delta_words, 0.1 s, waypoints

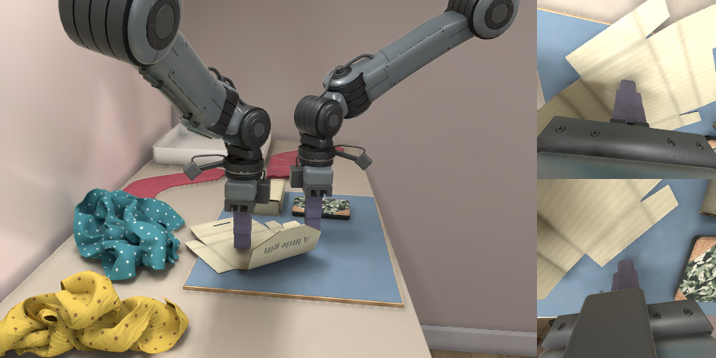R 95 387 880, 0 100 0, -7 0 100, 0. L -35 392 809, 0 100 -1, 10 1 99, 0. Base. Camera 422, 1 32 95, 100 -3 0

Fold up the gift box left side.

R left 11 down 8 away 21 tipaway 0 L left 9 down 2 near 32 ccw 1 open 1 B500500500
